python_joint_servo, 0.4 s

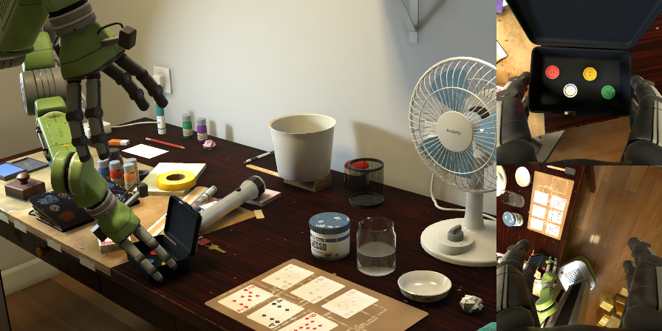R joints 51 1 97 27 87 -158 144, 428 -518 416, 29 9 -95, -43 -87 -22, 126, tips 18 -74 147, 18 74 147, -18 74 147, -18 -74 147. L joints -67 17 12 51 1 -104 -134, 370 -150 27, 44 28 -85, 53 -85 0, 126, tips 18 75 145, 18 -71 147, -18 -75 144, -18 76 144. Torso joints 789. Camera 657 -1583 731, -5 94 -34, 100 3 -6
right.servo_j([0.896, 0.012, 1.685, 0.478, 1.519, -2.752, 2.521])
right.gripper.move(0.126)
right.move_thumb(0.018, -0.074, 0.147)
right.move_index(0.018, 0.074, 0.147)
right.move_middle(-0.018, 0.074, 0.147)
right.move_ring(-0.018, -0.074, 0.147)
left.servo_j([-1.169, 0.290, 0.207, 0.889, 0.018, -1.807, -2.341])
left.gripper.move(0.126)
left.move_thumb(0.018, 0.075, 0.145)
left.move_index(0.018, -0.071, 0.147)
left.move_middle(-0.018, -0.075, 0.144)
left.move_ring(-0.018, 0.076, 0.144)
torso.move(0.789)

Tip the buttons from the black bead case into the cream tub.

right.servo_j([0.896, 0.008, 1.690, 0.478, 1.520, -2.754, 2.522])
left.servo_j([-1.134, 0.173, 0.353, 1.051, 0.129, -2.004, -2.295])
left.gripper.move(0.115)
left.move_thumb(0.018, 0.060, 0.149)
left.move_index(0.018, -0.045, 0.152)
left.move_middle(-0.018, -0.052, 0.151)
left.move_ring(-0.018, 0.050, 0.151)
